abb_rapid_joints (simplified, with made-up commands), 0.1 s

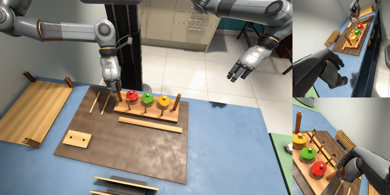R joints 51 36 -90 123 8 -85 96, 419 44 155, 6 0 -100, 98 17 6, 6, tips 17 34 123, 24 54 124, 6 59 124, -13 42 57. L joints -19 44 38 102 82 -91 -61, 355 550 189, 0 1 -100, -72 70 1, 32, tips 17 -23 123, 26 -71 124, 6 -71 124, -13 -40 66. Torso joints 814. Base. Camera 785 184 631, -55 -2 -83, -4 100 0
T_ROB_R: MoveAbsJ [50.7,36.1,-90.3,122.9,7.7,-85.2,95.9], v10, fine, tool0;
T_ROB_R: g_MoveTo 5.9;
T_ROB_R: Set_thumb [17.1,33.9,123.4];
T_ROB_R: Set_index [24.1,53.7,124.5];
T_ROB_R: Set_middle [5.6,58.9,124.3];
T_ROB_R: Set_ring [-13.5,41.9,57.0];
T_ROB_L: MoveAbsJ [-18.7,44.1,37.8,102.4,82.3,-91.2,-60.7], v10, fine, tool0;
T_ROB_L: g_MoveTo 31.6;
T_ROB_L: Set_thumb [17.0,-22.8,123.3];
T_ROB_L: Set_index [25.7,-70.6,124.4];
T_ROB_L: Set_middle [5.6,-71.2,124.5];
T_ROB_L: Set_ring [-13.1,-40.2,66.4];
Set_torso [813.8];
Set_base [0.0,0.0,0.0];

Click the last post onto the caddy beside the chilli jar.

T_ROB_R: MoveAbsJ [51.0,36.1,-90.6,122.9,7.8,-85.1,96.2], v20, fine, tool0;
T_ROB_R: g_MoveTo 0.0;
T_ROB_R: Set_thumb [18.9,49.9,118.2];
T_ROB_R: Set_index [23.1,46.5,122.0];
T_ROB_R: Set_middle [5.6,50.7,120.3];
T_ROB_R: Set_ring [-13.4,42.5,56.9];
T_ROB_L: g_MoveTo 31.8;
T_ROB_L: Set_thumb [17.1,-22.0,123.8];
T_ROB_L: Set_index [26.1,-70.5,124.4];
T_ROB_L: Set_middle [5.6,-71.2,124.4];
T_ROB_L: Set_ring [-13.3,-40.7,66.6];
